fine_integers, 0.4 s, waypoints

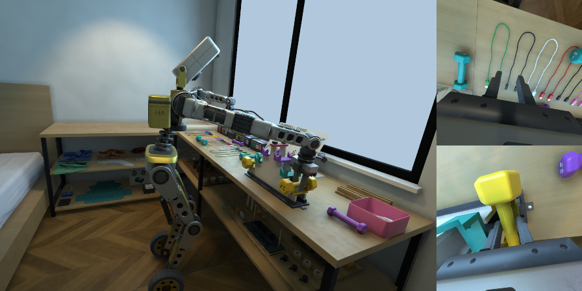R 518 -475 85, -2 12 -99, 16 -98 -12, 32. L 421 271 180, 0 0 -100, -20 98 0, 32. Base. Camera -77 -1226 471, 27 93 -25, 96 -26 8
51767,-47525,8510,-30147,-2387,171,3157,42062,27057,17956,-3110,31255,-20,3248,0,0,0

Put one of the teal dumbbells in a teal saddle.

51980,-47891,23545,-30145,-2393,144,3157,42063,27058,17980,-3110,31255,-20,3248,0,-1,0
